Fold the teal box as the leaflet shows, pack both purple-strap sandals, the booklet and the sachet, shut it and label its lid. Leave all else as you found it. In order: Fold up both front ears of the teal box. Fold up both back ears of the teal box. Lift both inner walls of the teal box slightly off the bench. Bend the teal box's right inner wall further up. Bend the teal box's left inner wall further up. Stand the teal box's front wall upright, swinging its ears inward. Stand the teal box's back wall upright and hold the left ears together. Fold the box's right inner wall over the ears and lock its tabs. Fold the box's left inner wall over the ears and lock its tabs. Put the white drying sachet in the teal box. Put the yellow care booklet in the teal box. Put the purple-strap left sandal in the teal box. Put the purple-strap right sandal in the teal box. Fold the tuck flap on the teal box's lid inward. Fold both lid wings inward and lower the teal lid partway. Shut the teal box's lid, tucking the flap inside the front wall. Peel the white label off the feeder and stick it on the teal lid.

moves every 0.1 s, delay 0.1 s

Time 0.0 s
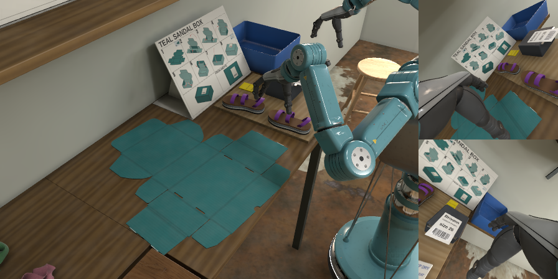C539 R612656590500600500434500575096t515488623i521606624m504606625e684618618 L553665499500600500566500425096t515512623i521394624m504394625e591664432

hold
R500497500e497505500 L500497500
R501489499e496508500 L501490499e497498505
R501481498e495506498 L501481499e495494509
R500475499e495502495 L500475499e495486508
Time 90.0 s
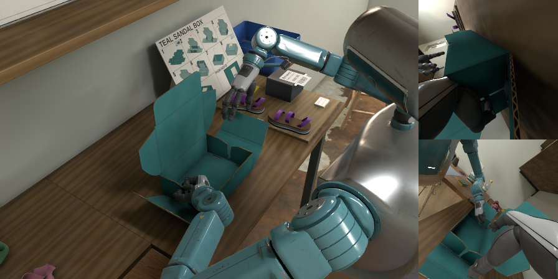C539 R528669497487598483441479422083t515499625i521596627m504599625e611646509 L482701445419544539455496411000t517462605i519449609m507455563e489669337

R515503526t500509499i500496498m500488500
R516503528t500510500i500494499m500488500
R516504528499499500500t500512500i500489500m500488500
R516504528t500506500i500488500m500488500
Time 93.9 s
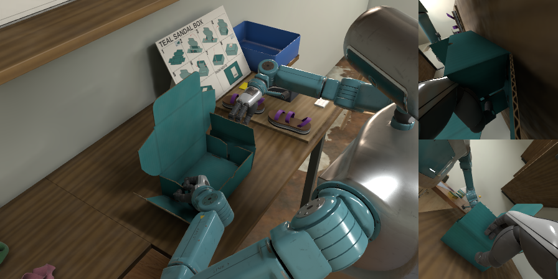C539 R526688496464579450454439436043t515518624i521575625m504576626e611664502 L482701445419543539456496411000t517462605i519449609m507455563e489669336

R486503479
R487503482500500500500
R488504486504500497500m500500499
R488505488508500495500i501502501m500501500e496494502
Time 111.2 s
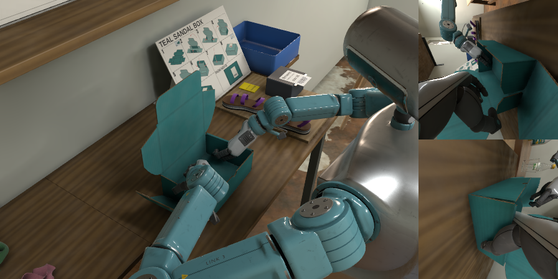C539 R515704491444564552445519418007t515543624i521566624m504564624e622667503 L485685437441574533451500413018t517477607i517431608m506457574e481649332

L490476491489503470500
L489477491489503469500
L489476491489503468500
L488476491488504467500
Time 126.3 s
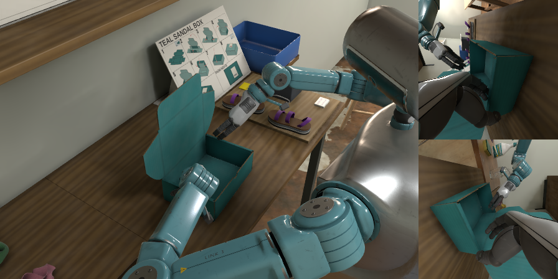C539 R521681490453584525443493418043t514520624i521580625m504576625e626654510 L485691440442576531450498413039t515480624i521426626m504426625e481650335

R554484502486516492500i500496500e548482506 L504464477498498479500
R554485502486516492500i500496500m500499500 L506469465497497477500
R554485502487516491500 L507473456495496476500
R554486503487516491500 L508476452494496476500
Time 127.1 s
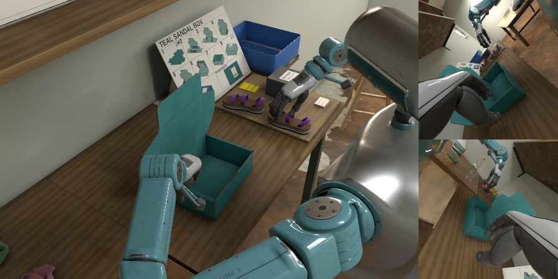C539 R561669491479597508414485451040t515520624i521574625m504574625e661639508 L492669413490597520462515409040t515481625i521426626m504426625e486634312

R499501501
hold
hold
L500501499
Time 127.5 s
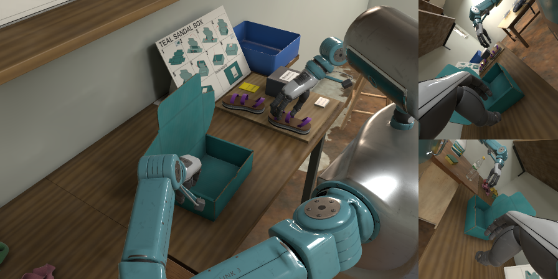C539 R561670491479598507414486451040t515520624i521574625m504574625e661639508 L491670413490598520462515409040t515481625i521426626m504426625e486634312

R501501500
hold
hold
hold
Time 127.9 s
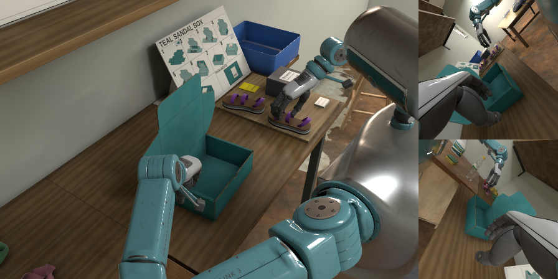C539 R562670491479598507414486451040t515520624i521574625m504574625e661639508 L491670413490598520462515409040t515481625i521426626m504426625e486634312

hold
Rt500496501i500505501m500496498
Rt499487502i498515502m500483487
Rt500476500i496525500m501471467
Rt500473498i495524498m502475458
Ri496517497m502487464
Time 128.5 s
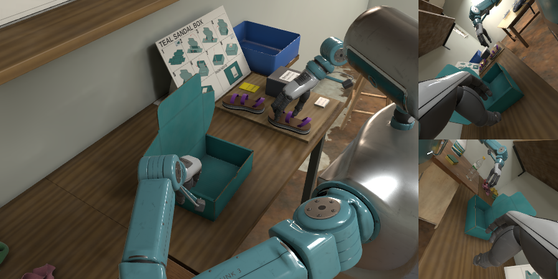C539 R562670491479598507414486451054t515503626i518594627m505550603e661639508 L491670413490598520462515409040t515481625i521426626m504426625e486634312

Rt500489498m501497484
Rm500499494
Rm500500497
R501500502500501500500t500503501i500496501
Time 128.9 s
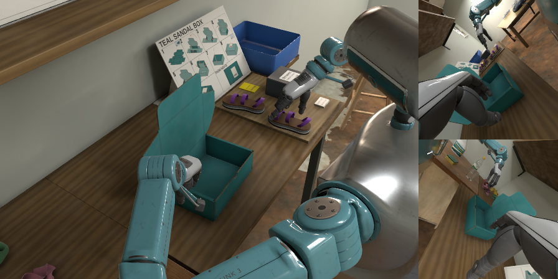C539 R562670491479598507414486451071t515488623i515604624m506543577e661639508 L491670413490598520462515409040t515481625i521426626m504426625e486634312

R508501512499505499500t500508501i500491501
R517503523498510499500t500514501i500487501m500500499
R526504535498515498500t500512500
R531505542497518498500t500510497
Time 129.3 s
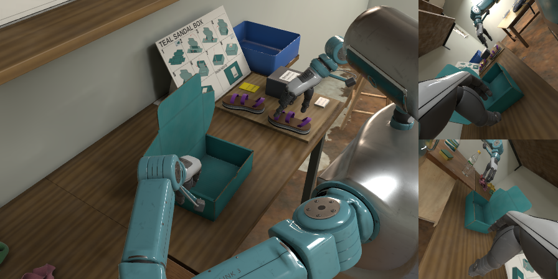C539 R568671500482598508408486464051t515500624i515590627m506544575e669635505 L491670413490598520462515409040t515481625i521426626m504426625e486634312

R533505546497519498500t500509491i500495490
R533505546497519497500t500511485i500491484
R534505546497519497500t501510494i500493496m500500499
R534505546497519497500t501514496i501488498m500500497
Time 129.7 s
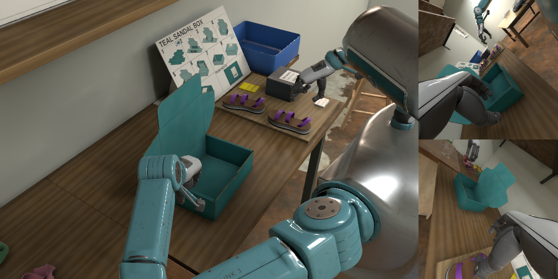C539 R582673520488599507401488491034t515513613i515581615m506544574e680626498 L491670413490598520462515409040t515481625i521426626m504426625e486634312

R534505546497519497500t500500496i500499495m501500500
R533505546497519497500t500506495i501493495m500500499
R533505547498519497500t501513493i502487494m500500498
R534506546498519497500t499497500i499503500m500500501
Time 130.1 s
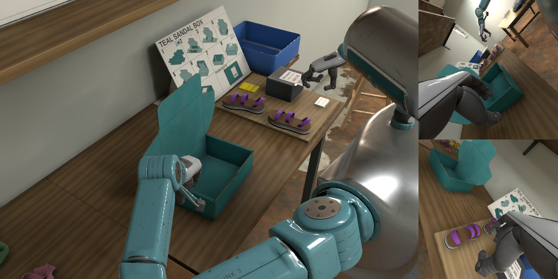C539 R597675539493600505402492520021t516522609i516572612m506544572e683622495 L491670413490598520462515409040t515481625i521426626m504426625e486634312

R534506546497519497500t500501501i500499498m500500499
R534505546497519497500t500490499i499509496m500500502
R532506545498519497500t500493499i500506498
R530508542498518497500m500500502
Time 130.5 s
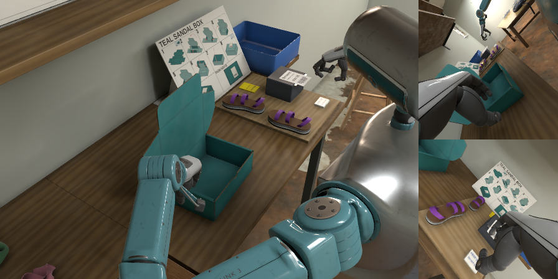C539 R612678559498600501411498546027t516518608i516576609m506543573e682623496 L491670413490598520462515409040t515481625i521426626m504426625e486634312

R521516529499512498500i499504501
R511522516500507499500
R504516506
hold
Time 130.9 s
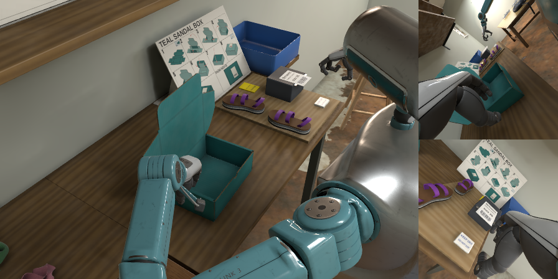C539 R618684567500600500418500557033t516514609i515580610m506544574e680626498 L491670413490598520462514409040t515481625i521426626m504426625e486634312

hold
hold
hold
hold
R497510498
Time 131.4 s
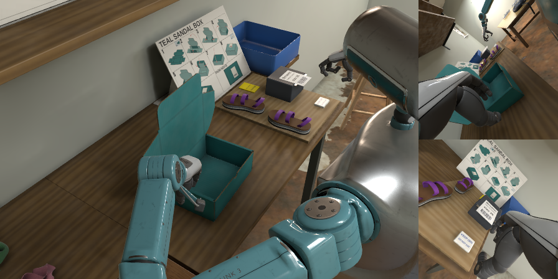C539 R618685567500600500418500557033t516514608i515580610m506544574e680626498 L491670413490598520462515409040t515481625i521426626m504426625e486634312

R494521495
R492532492
R491536492
R493534494
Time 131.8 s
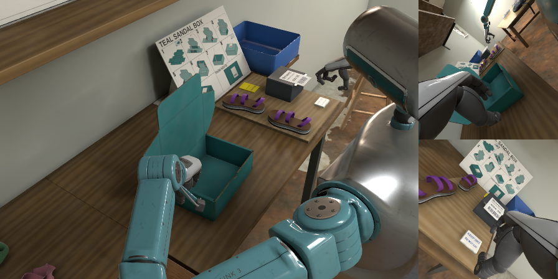C539 R615696565500600500418500557033t516514608i515580610m506544574e679628499 L491670413490598520462515409040t515481625i521426626m504426625e486634312

R494529498
R494522502
R493516503
R495512503
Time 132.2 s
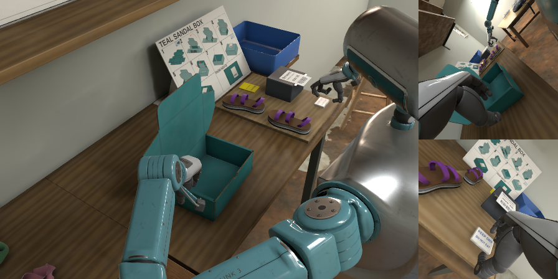C539 R612706565500600500418500557033t516514608i515580610m506544574e676634500 L491670413490598520462514409040t515481625i521426626m504426625e486634312

R497510502
R498509501
R499508501
R500505501
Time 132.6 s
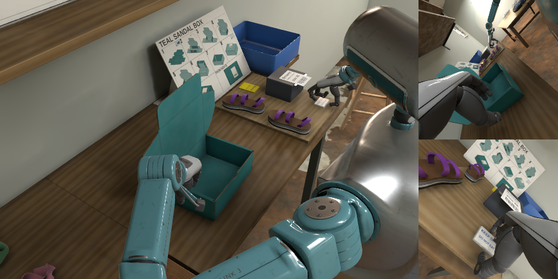C539 R611710565500600500418500557033t516514608i515579609m506544574e674636501 L491670413490598520462515409040t515481625i521426626m504426625e486634312

hold
hold
Rt500503498i500497498
R500504500t501509498i501492498
R500505500t502512499i502488499
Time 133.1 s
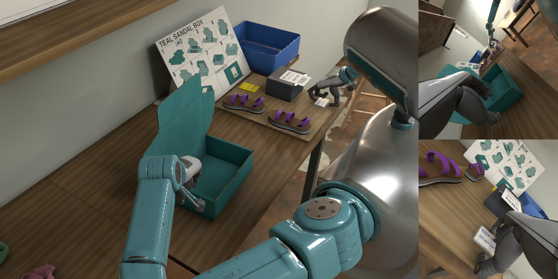C539 R611711565500600501418499557029t516517607i516577608m506544574e674636501 L491670413490598520462515409040t515481625i521426626m504426625e486634312

Rt501512499i501489500
Rt500500499i500499500m500500499
R501504499t499500499i500498499m500500497
Rt500500499
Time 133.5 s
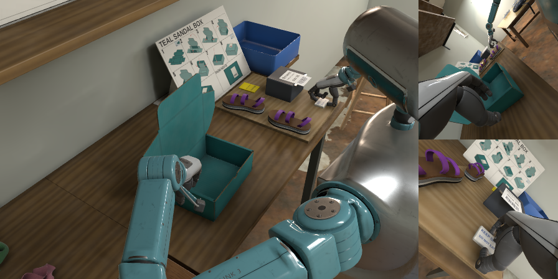C539 R611711566499600501418499557022t516521606i517572607m506544573e674637501 L491670413490598520462515409040t515481625i521426626m504426625e486634312

Rt500502499i500497499m500500497
Rt500503500i500496500m500500497
Rm500500497
Rm500500497
hold
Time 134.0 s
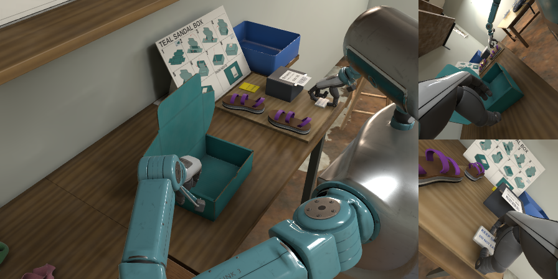C539 R611711566499600501418499557021t516522606i517572607m506544569e674637501 L491670413490598520462515409040t515481625i521426626m504426625e486634312

Rt501504499m500500497
R501501499
R501498498
R501494498i501496499m500501498
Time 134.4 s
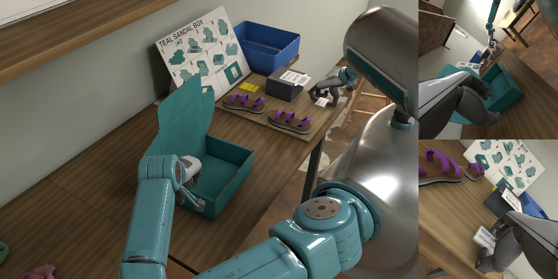C539 R611711565500600500418500557021t517522606i517572608m506544566e674636501 L491670413490598520462515409040t515481625i521426626m504426625e486634312

R502490499
R504487498
R506484496
R506479496
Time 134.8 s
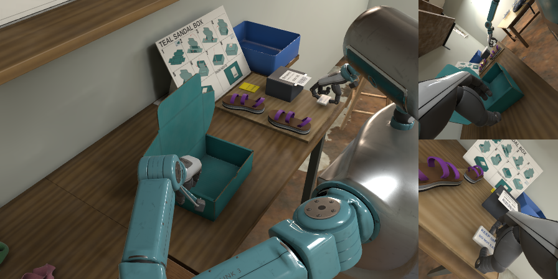C539 R613705564500600501418500557021t517522606i517571607m506545564e676633500 L491670413490598520462515409040t515481625i521426626m504426625e486634312

R505473497
R502465498499500500500
R500458499
R499455499
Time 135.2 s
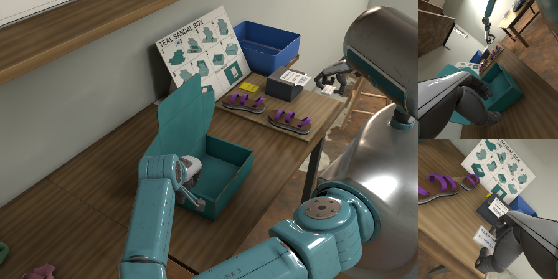C539 R614691563500600500418500557021t517522606i517571607m506545564e680626498 L491670413490598520462515409040t515481625i521426626m504426625e486634312

R496455496500498500500
R485462486500494500500
R472472475500490500500
R461486466500486500500
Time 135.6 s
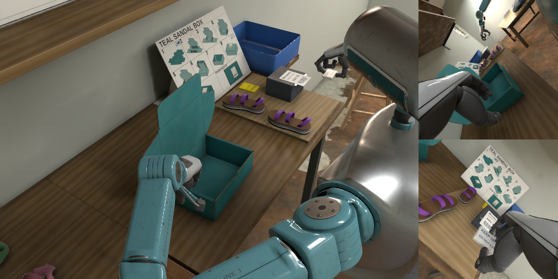C539 R608675558500600501414500550021t517522606i517571607m506545564e681624497 L491670413490598520462514409040t515481625i521426626m504426625e486634312

R455496460500484500500 L500500500
R452500458500483501500
R452501458500483501500
R453501458501483500500e477518515
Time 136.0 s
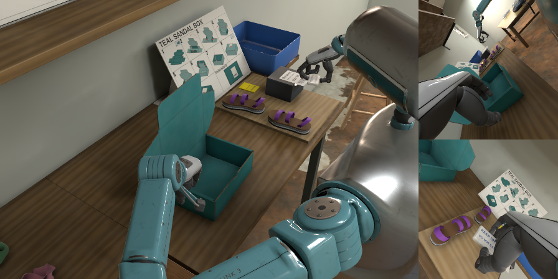C539 R588674540500600501404499528021t517522606i517571607m506545564e675631501 L491670413490598520462514409040t515481625i521426626m504426625e486634312

R453502458501483500500
R452501458500482501500
R453502458500483501500
R453501458500483500500
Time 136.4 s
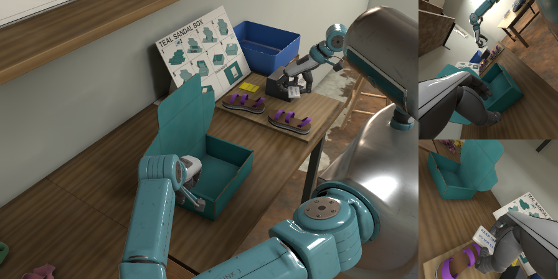C539 R568675522499600502400499503021t517522606i517571607m506545564e661639508 L491670413490598520462514409040t515481625i521426626m504426625e486634312

R453501458500483500500
R452501458500483501500
R453501458501483501500
R453501458501483500500
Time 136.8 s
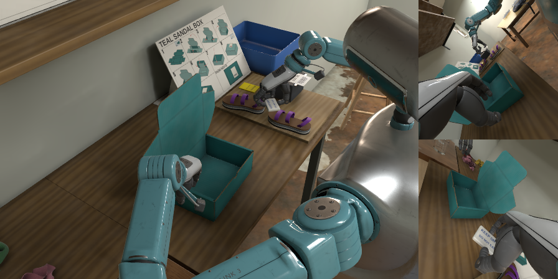C539 R548675505498600503403499478021t517522606i517571607m506545564e640647512 L491670413490598520462514409040t515481625i521426626m504426625e486634312

R453501458500483500500e444506499
R453501458500483501500
R453500458501483501500
R453500458501483501500
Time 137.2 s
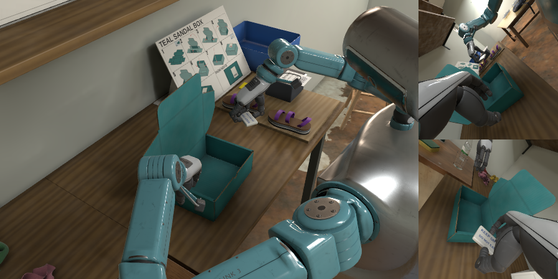C539 R527675487498600503411499454021t517522606i517571607m506545564e616649510 L491670413490598520462514409040t515481625i521426626m504426625e486634312

R453501458501483501500
R453501458500483501500
R453501458500484501500
R454503459501484501500
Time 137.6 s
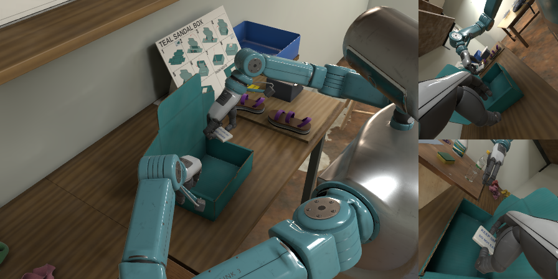C539 R507676469497600502426499433021t517522606i517571607m506545564e591648499 L491670413490598520462514409040t515481625i521426626m504426625e486634312

R457507462501485501500
R468518473501489501500
R481529486500494501500
R491535497
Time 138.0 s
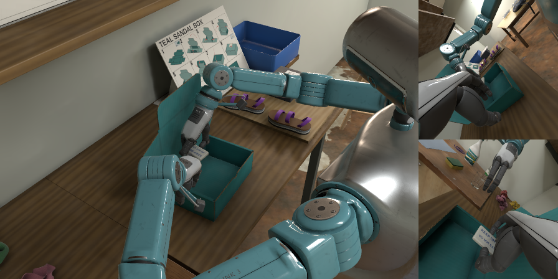C539 R493683457496600503438500422021t517522606i517571607m506545564e577648486 L491670413490598520462514409040t515481625i521426626m504426625e486634312

R495535501
R497535502501500500500e501511495
R498533502
R499530502
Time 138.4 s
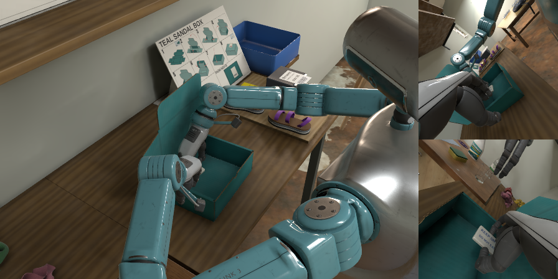C539 R492698457496600503438500421021t517522606i517571607m506545564e576653483 L491670413490598520462515409040t515481625i521426626m504426625e486634312

R500527501
R500524500
R500522500
R500519500
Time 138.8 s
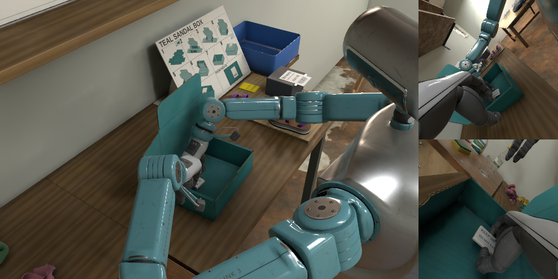C539 R491708457496600503438500421021t517522606i517571607m506545564e577658480 L491670413490598520462514409040t515481625i521426626m504426625e486634312

R500515500
R500508500
hold
Rt499503500i500496499
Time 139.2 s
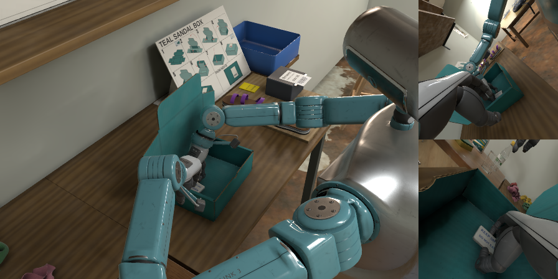C539 R491712457496600503438500421021t517522606i517571607m506545564e576660479 L491670413490598520462515409040t515481625i521426626m504426625e486634312

hold
Rt499502500i500497499
Rt500501500i500499500
Rt501500499i500501500
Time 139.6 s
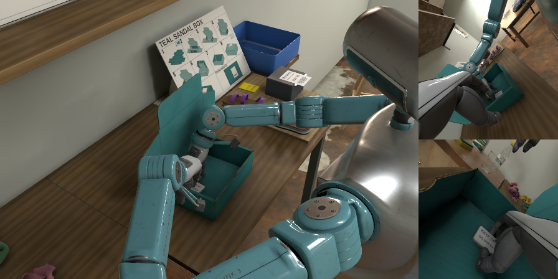C539 R491712457496600503438500421021t516522607i517571607m506545564e577660479 L491670413490598520462515409040t515481625i521426626m504426625e486634312

Rt501499499i500502500
Rt500498500i500502500
Rt500497500i500502500
Rt498494501i499506500m500500502
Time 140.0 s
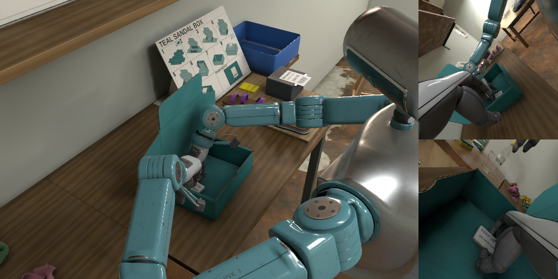C539 R491712457496600503438500421024t517520606i517574608m506545564e577660479 L491670413490598520462515409040t515481625i521426626m504426625e486634312

Rt499494502i499506501m500499505
Ri499504501m500499507
Rm500499507
hold
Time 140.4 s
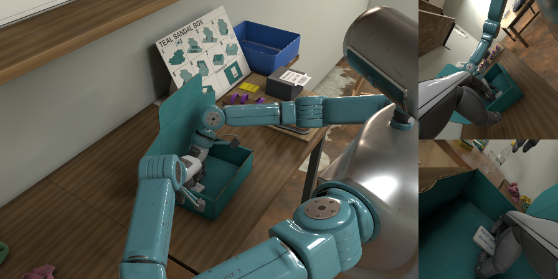C539 R491712457496600503438500421032t516514608i516579609m506543571e577660479 L491670413490598520462515409040t515481625i521426626m504426625e486634312

Rm500500503
hold
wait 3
R500493500
R500485500
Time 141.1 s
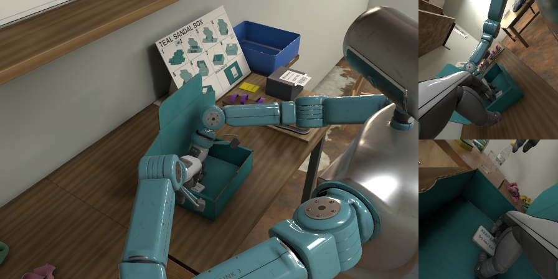C539 R492712457496600503438500421032t516514608i516579609m506543574e577659480 L491670413490598520462515409040t515481625i521426626m504426625e486634312

R501474499
R503466498
R506458497
R508453496e504481515
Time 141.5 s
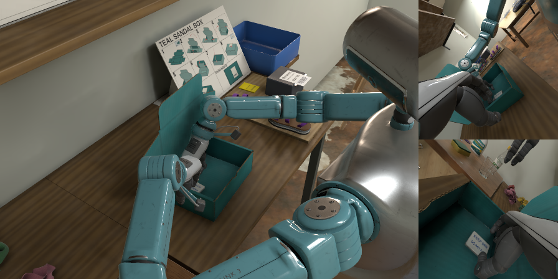C539 R492700457496600503438500421032t516514608i516579609m506543574e577655484 L491670413490598520462515409040t515481625i521426626m504426625e486634312

R513452498500501500500e507480518
R519456502499502501500
R532469512499504502500
R543482522499507503500
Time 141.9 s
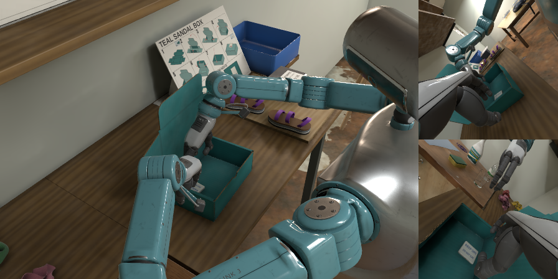C539 R499681457494600503436499423032t516514608i516579609m506543574e584649493 L491670413490598520462515409040t515481625i521426626m504426625e486634312

R549490528499508503500
R551493528499508503500
R551494527500509503500
R550494528500509503500
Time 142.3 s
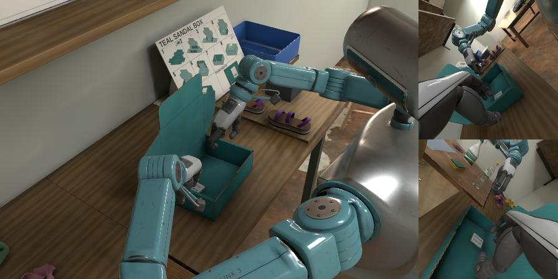C539 R520676468489599504428495431032t516514608i516579609m506543574e608653506 L491670413490598520462515409040t515481625i521426626m504426625e486634312

R550493528499509503500e562496516
R550493528499508503500e564492512
R550493528499508503500
R550494528499509503500
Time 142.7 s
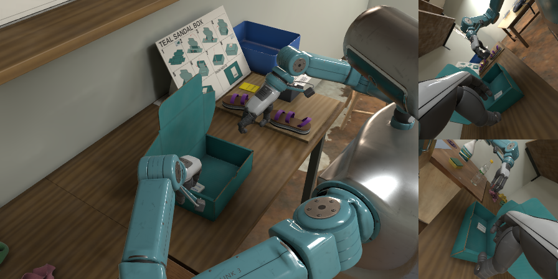C539 R541673480484599506420490441032t516514608i516579609m506543574e635650511 L491670413490598520462515409040t515481625i521426626m504426625e486634312

R550493528500509504500
R546493526500508504500
R529496516
R510499506
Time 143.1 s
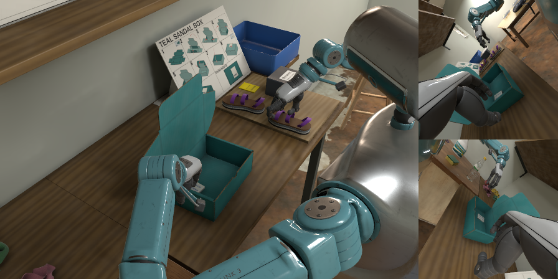C539 R561670491479597508414485451032t516514608i516579609m506543574e660642508 L491670413490598520462515409040t515481625i521426626m504426625e486634312

R500500501500500499500
hold
R500500500
hold
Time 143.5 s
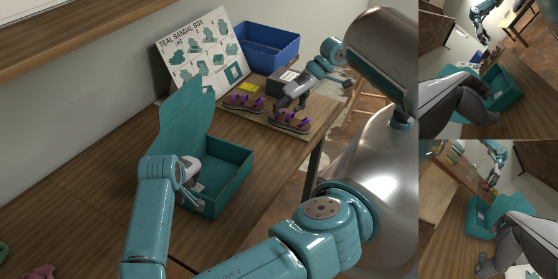C539 R562670491479598508414486451032t516514608i516579609m506543574e660642508 L491670413490598520462515409040t515481625i521426626m504426625e486634312

B500495506
B500485517
B500472528
B500461538
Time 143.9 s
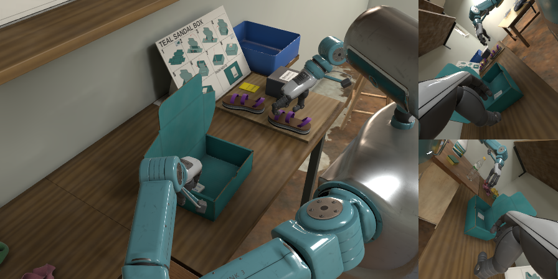C539 R560670493479598507415486448032t516514608i516579609m506543574e658642515 L493670412490598520465515408040t515481625i521426626m504426625e494634311

B501453548
B502446556
B502441561
B502437565
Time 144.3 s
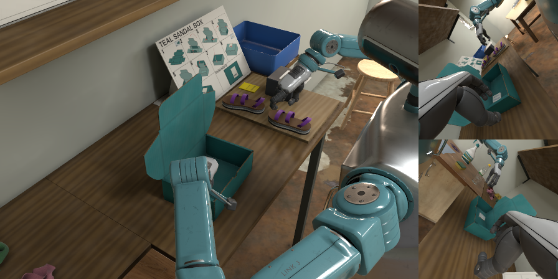C539 R558670502479598504424486436032t516514608i516579609m506543574e650642541 L504670412487598518479515403040t515481625i521426626m504426625e522634312

B502435566
B503436566
B503439563
B502443559
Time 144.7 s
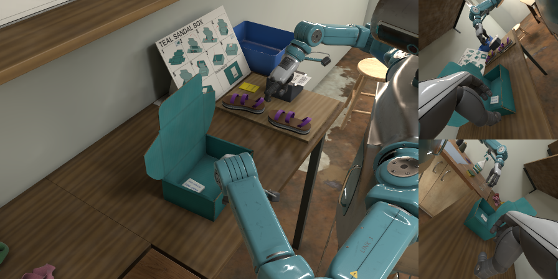C539 R553670514478598499439486422032t516514608i516579609m506543574e635642569 L518670415483598514499515401040t515481625i521426626m504426625e555634320

B501450552
B501458544
B501467534
B500477523
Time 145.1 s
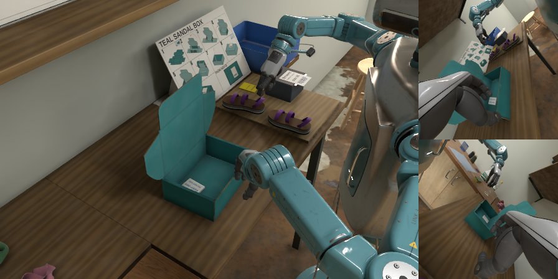C539 R547670521479598496451486414032t516514608i516579609m506543574e622642587 L527670418481598512514514402040t515481625i521426626m504426625e577634329

B500489512
hold
hold
hold
